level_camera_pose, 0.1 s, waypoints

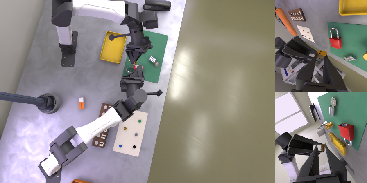R 6 908 246, -8 24 97, -23 94 -25, 23. L -25 906 287, 16 64 -75, 53 59 61, 23. Camera 1019, -1 99 15, 100 1 0
R501727311492524597477594475023 L494726322516564425553559561023

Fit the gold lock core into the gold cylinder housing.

R500728314491523597477594476024 L494726322516564425553559561018
